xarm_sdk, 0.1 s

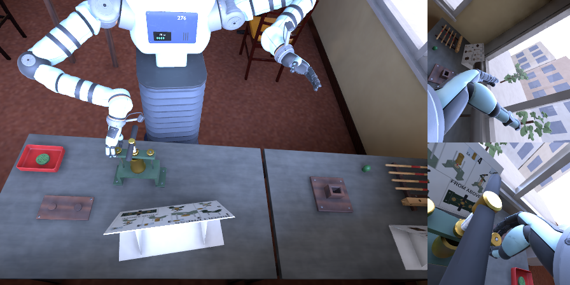R 420 -243 233, 0 0 -100, 87 -50 0, 31, tips 12 17 104, 20 60 105, 6 61 105. L 456 362 617, 94 -28 17, -33 -88 35, 81, tips 13 10 103, 18 -89 104, 3 -89 105. Base. Camera 954 -74 1094, -52 21 -83, 18 98 13
right.set_servo_cartesian([419.9, -242.7, 232.9, 179.9, -0.1, 59.9])
right.set_gripper_position(323)
right.move_thumb(11.6, 17.4, 104.4)
right.move_index(20.1, 60.4, 105.5)
right.move_middle(5.5, 60.8, 105.3)
left.set_servo_cartesian([456.4, 361.6, 617.1, 63.8, -67.1, 97.6])
left.set_gripper_position(850)
left.move_thumb(12.7, 10.3, 103.3)
left.move_index(17.8, -89.0, 104.3)
left.move_middle(3.4, -89.5, 105.3)
base.move(0.0, 0.0, 0.0)

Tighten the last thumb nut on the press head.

right.set_servo_cartesian([419.8, -242.4, 232.8, 179.9, 0.0, 59.9])
right.set_gripper_position(328)
right.move_thumb(12.5, 16.6, 104.1)
right.move_index(20.1, 61.8, 105.4)
right.move_middle(5.5, 60.6, 105.3)
left.set_servo_cartesian([456.5, 361.9, 617.0, 63.9, -67.0, 97.5])
